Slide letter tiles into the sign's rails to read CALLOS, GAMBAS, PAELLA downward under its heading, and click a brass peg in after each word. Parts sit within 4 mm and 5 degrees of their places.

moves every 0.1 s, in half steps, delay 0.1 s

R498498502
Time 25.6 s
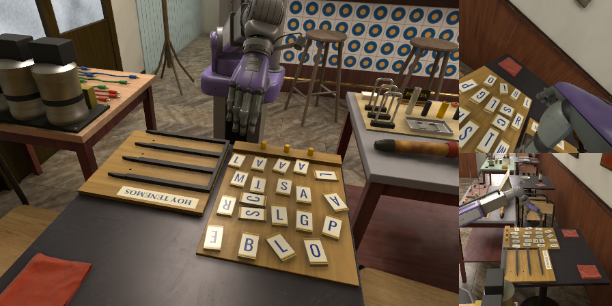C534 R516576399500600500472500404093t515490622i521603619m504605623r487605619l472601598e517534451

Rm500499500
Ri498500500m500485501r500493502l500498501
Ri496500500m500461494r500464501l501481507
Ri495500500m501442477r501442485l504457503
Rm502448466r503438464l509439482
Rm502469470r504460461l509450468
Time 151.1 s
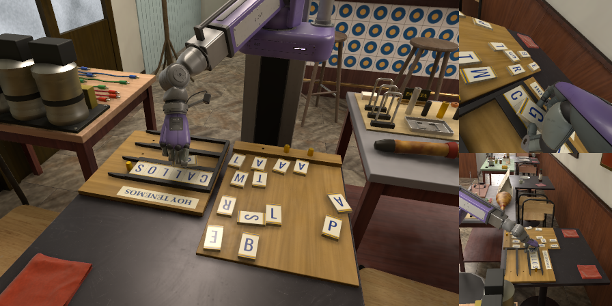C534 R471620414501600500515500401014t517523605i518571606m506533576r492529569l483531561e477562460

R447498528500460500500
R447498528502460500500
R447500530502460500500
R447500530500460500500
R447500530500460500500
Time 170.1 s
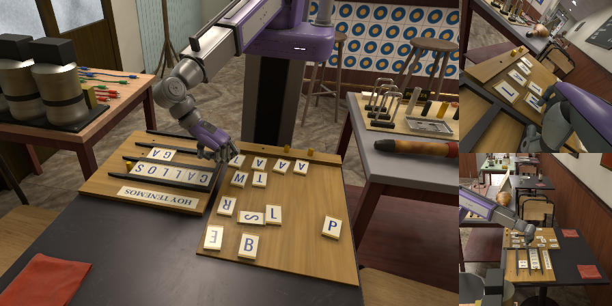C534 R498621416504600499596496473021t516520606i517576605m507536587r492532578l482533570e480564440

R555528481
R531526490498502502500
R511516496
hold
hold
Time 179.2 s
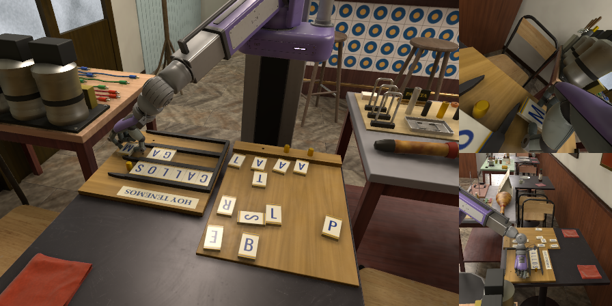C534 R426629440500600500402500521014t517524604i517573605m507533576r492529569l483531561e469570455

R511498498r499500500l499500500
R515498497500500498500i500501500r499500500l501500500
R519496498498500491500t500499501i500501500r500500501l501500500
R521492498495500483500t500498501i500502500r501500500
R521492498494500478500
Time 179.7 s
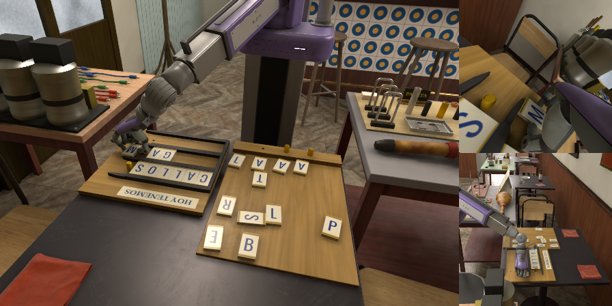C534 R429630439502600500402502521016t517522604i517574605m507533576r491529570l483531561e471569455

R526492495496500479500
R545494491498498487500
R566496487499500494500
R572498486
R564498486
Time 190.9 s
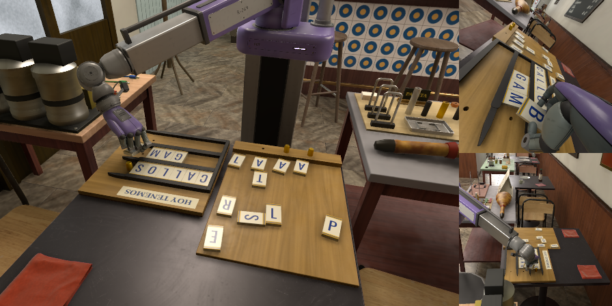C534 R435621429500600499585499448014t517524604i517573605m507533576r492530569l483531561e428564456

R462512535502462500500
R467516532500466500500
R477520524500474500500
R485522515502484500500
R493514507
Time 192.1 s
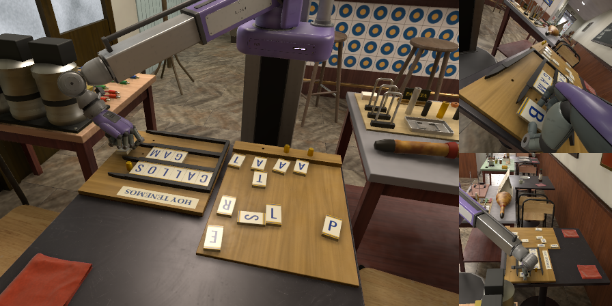C534 R425627438501600500598500479014t517524604i517573605m507533576r492530569l483531561e416569455

hold
hold
R499494504
R498494508
R500502508
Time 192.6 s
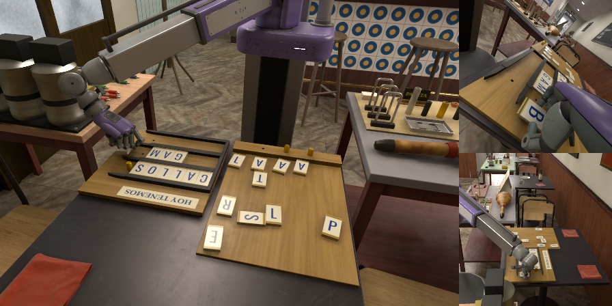C534 R425626439500600500598500479014t517524604i517573605m507533576r492530569l483531561e417569454

R501512504
R500516500
R500514500t500502500i500498500
R504506501t500501500i500499500r500500499
R508500500t500499500i500501500r500500499
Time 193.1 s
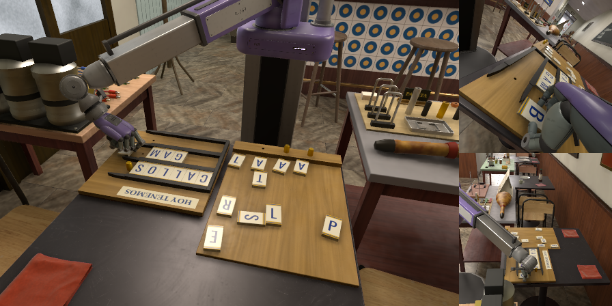C534 R425629439501600500598500479014t517524604i517573605m507533576r492530569l483531561e416572455

R513500498r499500500
R517500497498498500500t500499501r499500500
R519496496496498491500t500499501i500501500r500500499
R524492495496500481500t500497502i500503500r500500499
R523492497495500474500t500498501i500502500
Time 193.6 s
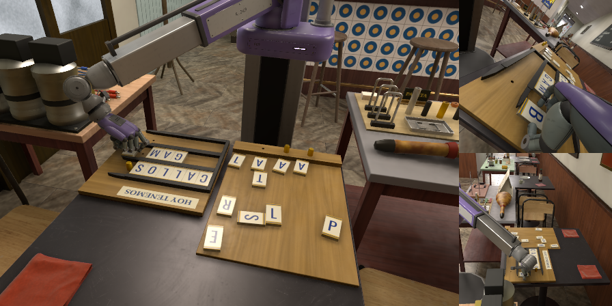C534 R429629438504600498598495480016t517523605i517574605m507533576r492530569l483531561e419572455

R527494495495500474500i500501500
R547496491497500483500
R566498487
R574498486
R564498488
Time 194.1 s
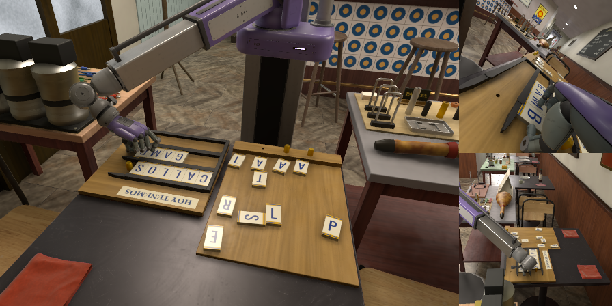C534 R441628436518598496596481480019t517521606i517576605m507533576r492530569l483531561e422576454

R540498494
hold
R502498500
hold
R500496500
R504484501
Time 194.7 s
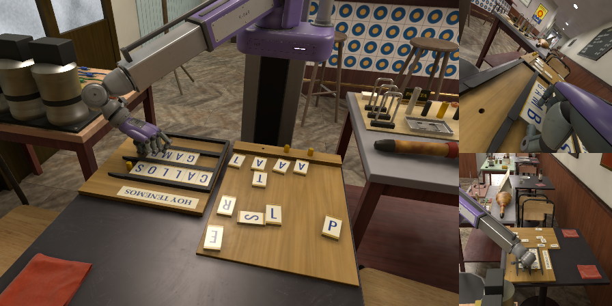C534 R448628434518598496596481480019t517521606i517576605m507533576r492530569l483531561e430575453

R512470500m500500501r501500500l500500501
R541464498499502504500t500499500m500501503r500500502l500500502
R572466496501502506500t499499500m500502507r500500504
R595476495502502509500m500502508r499501506l499500502
R607486495502502509500m500502507r499501506l500500505
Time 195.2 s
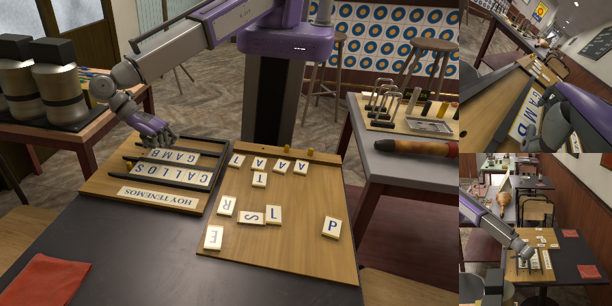C534 R456622434516599496596483479020t517520606i517576605m507534579r492530571l483531562e438569453

R611494494502504509500l499501507
R611498494502504509500
R609498494502502511500m499501501r500501501l500501504
R611498494500502510500
R611498494500504508500
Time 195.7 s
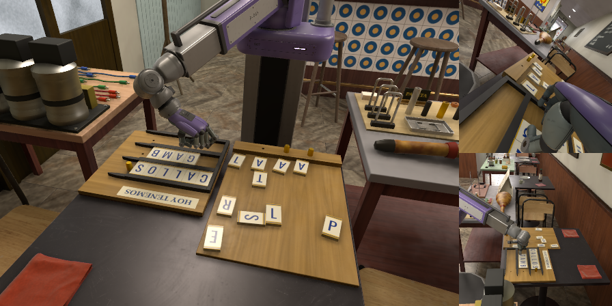C534 R483620432507600499597493476021t516520606i517576605m507536586r491531578l482532569e467564454

R611500494502504509500m500500501
R609502494502504509500
R607504495502502509500
R599512494500502508500
R587520495501502506500
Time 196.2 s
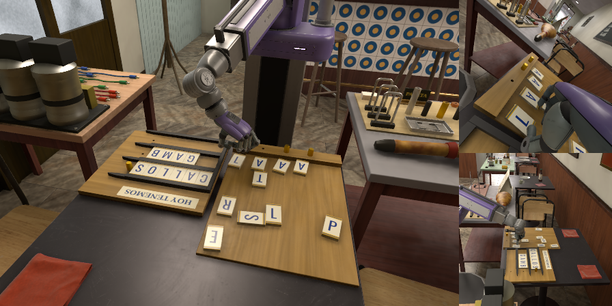C534 R512621430498600501596503474021t516520606i517576605m506536587r491532578l482532570e496561454

R562526496
R533526499500502502500
R513516498
hold
hold
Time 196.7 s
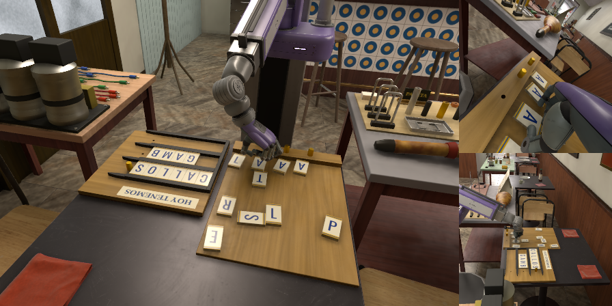C534 R526626429493600502596507472021t516520606i517576605m506536587r491532578l482532570e509564454

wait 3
R498500502
hold
R498500502
hold
hold
R498504500500500498500
R499512496
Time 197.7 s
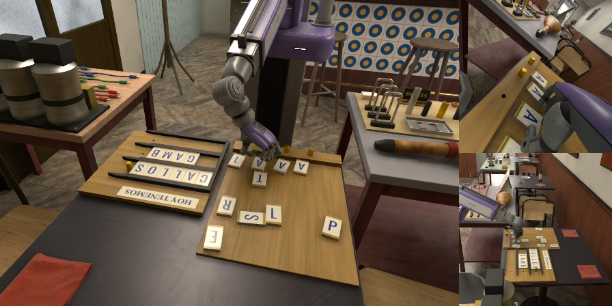C534 R525627429494600501596507472021t516520606i517576605m506536587r491532578l482532570e509565454

R501516496
R500516500
R500516502
R500514500
R506510499
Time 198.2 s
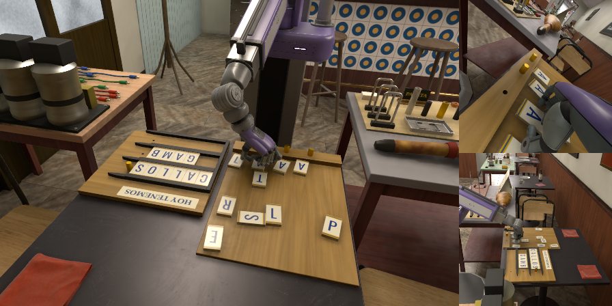C534 R525631429494600502596506472021t516520606i517576605m506536587r491532578l482532570e508568453

R513504497
R517500497
R517500497500500498500
R509504498497500493500
R498510500496500489500
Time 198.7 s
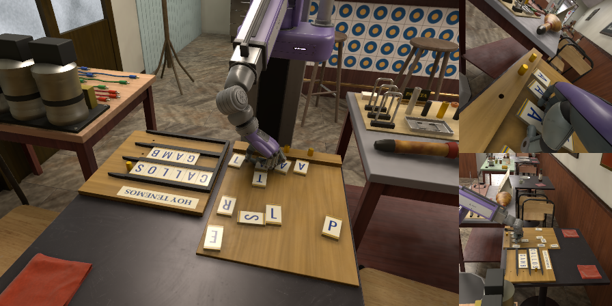C534 R529632428495600502596505472021t516520606i517576605m506536587r491532578l482532570e511570452

R496508501498500491500i499501501
R498504502499500496500
Rt501503499i500498501
Rt501504499i500496501
hold
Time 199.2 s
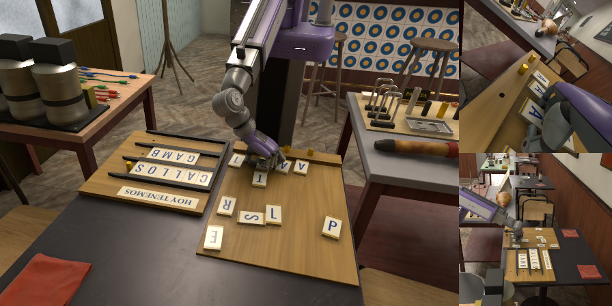C534 R529633428500600500596500472020t516521605i517575605m506536587r491532578l482532570e509572453

Rt501504499i501495500
Rt500502500
Rt500501500i500498500m500500499
Rt500502499i500497499m500498496r500499496l501500497
Rl501499496
Ri500496499m500498496r500499496
R498500502m500498496r500499496l501499496
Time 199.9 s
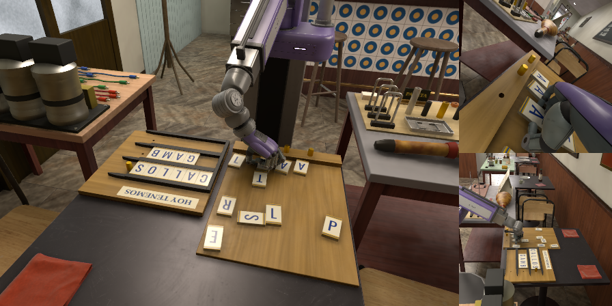C534 R529633428501600500596499472015t517524604i517574604m506535584r491531576l483532567e509572453

Rm501498496r500499496
Rm501499496r500499496l501500497
Ri500497500r500499496
hold
Rm500500498r500500496l500500499
R498496502
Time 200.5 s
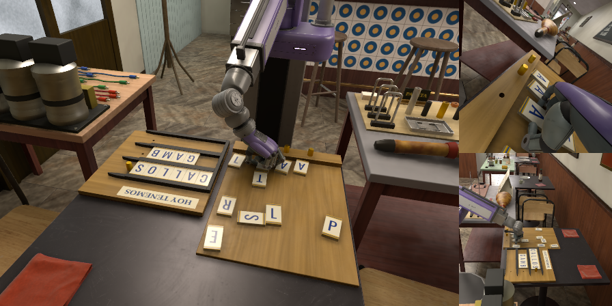C534 R529633428501600500596499472014t517524604i517573604m507533578r492529571l483531562e509572453

R498488502
R498480500
R498474500
R483468503
R460460506
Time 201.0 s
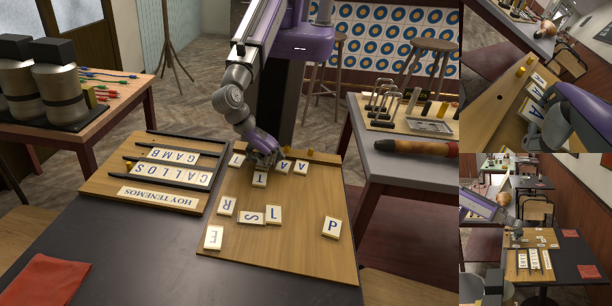C534 R529629427500600500596500472014t517524604i517573605m507533577r492530569l483531561e509569453

R431458508500498500500
R406464510
R392478511
R385490513502498500500
R383498513502496500500
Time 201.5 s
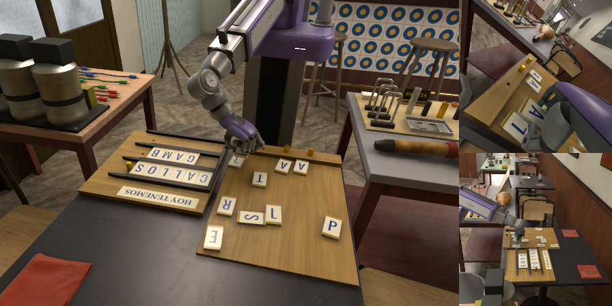C534 R510621429501600500596499473014t517524604i517573605m507533577r492530569l483531561e493562454

R381500513
R383500513500498502500
R383500513500498502500
R383500513
R383500513502496502500
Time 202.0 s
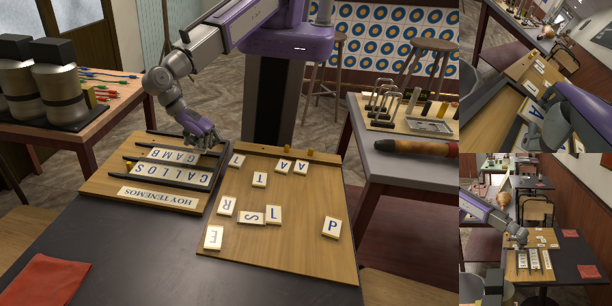C534 R480620433501600500597499475014t517524604i517573605m507533577r492530569l483531561e467563455

R383500513
R385502511
R383502511500498500500
R383502511500496500500
R389506512
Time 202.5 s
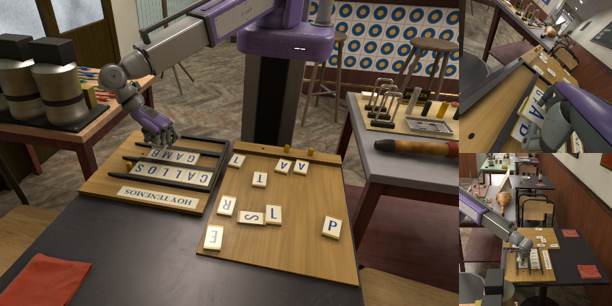C534 R450621436501600500597499477014t517524604i517573605m507533577r492530569l483531561e440564455

R396514511502498502500
R416522510
R445526507
R477522503
hold
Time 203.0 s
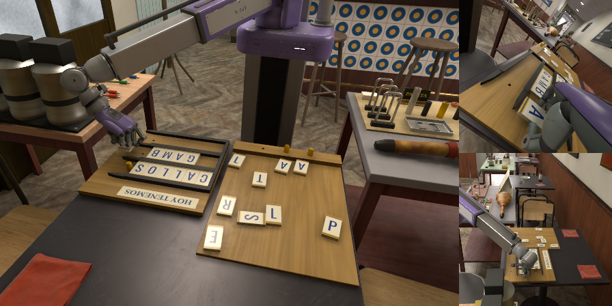C534 R426625439501600500598499479014t517524604i517573605m507533577r492530569l483531561e418568455

hold
hold
R500498500
hold
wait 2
R502504502498498500500
